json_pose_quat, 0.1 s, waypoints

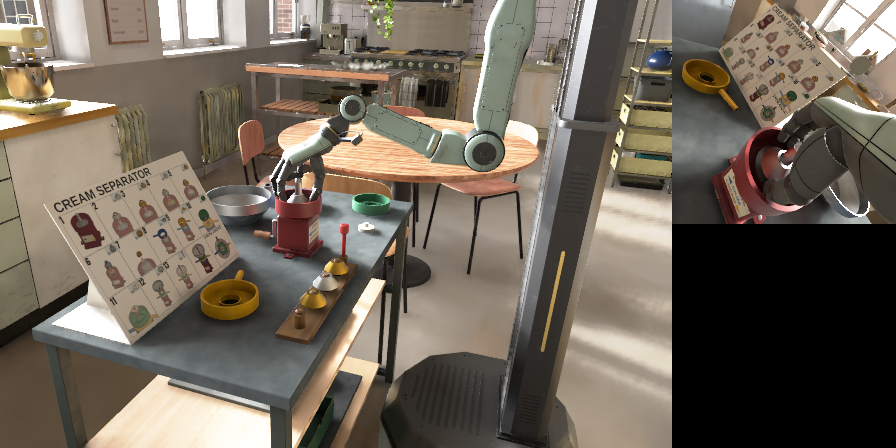R 535 144 151, 8 6 -99, 83 54 10, 61, tips 20 15 149, 31 96 150, 8 96 150, -14 50 72. Base. Camera 64 1337 599, 27 -88 -38, -95 -30 3
{"arm": {"position": [0.535, 0.144, 0.151], "rotation": [0.021, 0.475, 0.879, 0.047], "gripper": 0.061, "thumb": [0.020, 0.015, 0.149], "index": [0.031, 0.096, 0.150], "middle": [0.008, 0.096, 0.150], "ring": [-0.014, 0.050, 0.072]}, "base": [0.000, 0.000, 0.000]}

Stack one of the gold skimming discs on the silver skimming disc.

{"arm": {"position": [0.534, 0.147, 0.185], "gripper": 0.063, "thumb": [0.020, 0.016, 0.149], "index": [0.031, 0.097, 0.150], "middle": [0.008, 0.097, 0.150], "ring": [-0.014, 0.048, 0.079]}}
